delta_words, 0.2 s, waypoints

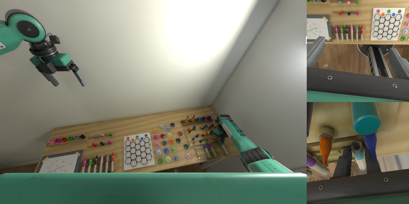R 550 879 321, 9 86 -51, 98 0 18, 22. L -366 303 368, 0 100 0, 100 0 0, 110. Base. Head 0 49. Camera 902, 0 76 65, 100 0 0

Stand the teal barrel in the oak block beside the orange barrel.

R up 4 tipaway 0 close 9 L left 1 B500500501
